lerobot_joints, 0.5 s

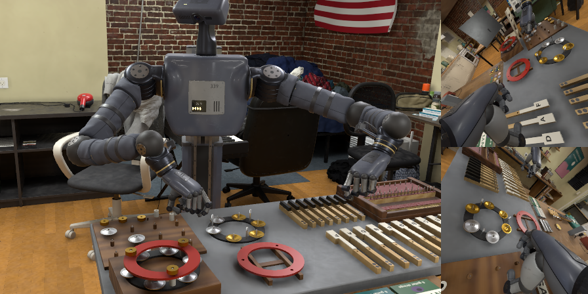R joints 47 32 -50 99 68 -72 -20, 524 -68 72, 1 0 -100, 37 93 0, 30, tips 16 16 107, 16 78 108, 6 43 74, -10 40 66, -22 39 60. L joints 55 63 -46 79 102 -75 -53, 559 385 132, 0 0 -100, -50 87 0, 31, tips 16 -15 107, 16 -79 108, 6 -44 74, -9 -40 66, -21 -39 59. Torso joints 673. Base. Camera 1655 -98 584, -96 9 -27, 9 100 3
{"right_j1.pos": 47.2, "right_j2.pos": 31.9, "right_j3.pos": -49.6, "right_j4.pos": 99.3, "right_j5.pos": 67.6, "right_j6.pos": -72.0, "right_j7.pos": -19.6, "right_grip.pos": 31, "right_thumb_x.pos": 15.7, "right_thumb_y.pos": 15.6, "right_thumb_z.pos": 107.4, "right_index_x.pos": 15.9, "right_index_y.pos": 78.4, "right_index_z.pos": 107.7, "right_middle_x.pos": 6.3, "right_middle_y.pos": 43.3, "right_middle_z.pos": 73.7, "right_ring_x.pos": -10.0, "right_ring_y.pos": 40.1, "right_ring_z.pos": 65.9, "right_little_x.pos": -21.5, "right_little_y.pos": 39.3, "right_little_z.pos": 59.6, "left_j1.pos": 54.7, "left_j2.pos": 62.6, "left_j3.pos": -46.1, "left_j4.pos": 78.7, "left_j5.pos": 101.7, "left_j6.pos": -74.7, "left_j7.pos": -53.3, "left_grip.pos": 32, "left_thumb_x.pos": 15.8, "left_thumb_y.pos": -15.3, "left_thumb_z.pos": 107.1, "left_index_x.pos": 15.7, "left_index_y.pos": -78.8, "left_index_z.pos": 107.9, "left_middle_x.pos": 6.1, "left_middle_y.pos": -43.6, "left_middle_z.pos": 73.8, "left_ring_x.pos": -9.4, "left_ring_y.pos": -40.2, "left_ring_z.pos": 65.6, "left_little_x.pos": -21.5, "left_little_y.pos": -39.2, "left_little_z.pos": 59.5, "t1.pos": 672.5, "forward.pos": 0.0, "left.pos": 0.0, "turn_left.pos": 0.0}

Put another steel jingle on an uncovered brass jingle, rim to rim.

{"right_j1.pos": 49.4, "right_j2.pos": 31.8, "right_j3.pos": -47.2, "right_j4.pos": 83.3, "right_j5.pos": 73.1, "right_j6.pos": -69.4, "right_j7.pos": -35.1, "right_grip.pos": 32, "right_thumb_x.pos": 15.8, "right_thumb_y.pos": 15.2, "right_thumb_z.pos": 107.7, "right_index_x.pos": 15.9, "right_index_y.pos": 78.5, "right_index_z.pos": 107.7, "right_middle_x.pos": 6.3, "right_middle_y.pos": 43.6, "right_middle_z.pos": 73.2, "right_ring_x.pos": -10.0, "right_ring_y.pos": 40.0, "right_ring_z.pos": 65.9, "right_little_x.pos": -21.3, "right_little_y.pos": 39.3, "right_little_z.pos": 59.1, "left_j1.pos": 54.6, "left_j2.pos": 62.7, "left_j3.pos": -46.1, "left_j4.pos": 78.8, "left_j5.pos": 101.7, "left_j6.pos": -74.7, "left_j7.pos": -53.3, "left_grip.pos": 32, "left_thumb_x.pos": 15.7, "left_thumb_y.pos": -15.0, "left_thumb_z.pos": 106.9, "left_index_x.pos": 15.4, "left_index_y.pos": -78.9, "left_index_z.pos": 107.9, "left_middle_x.pos": 6.1, "left_middle_y.pos": -43.5, "left_middle_z.pos": 73.4, "left_ring_x.pos": -9.5, "left_ring_y.pos": -40.3, "left_ring_z.pos": 65.6, "left_little_x.pos": -21.3, "left_little_y.pos": -39.2, "left_little_z.pos": 59.5, "t1.pos": 672.5, "forward.pos": 0.0, "left.pos": 0.0, "turn_left.pos": 0.0}
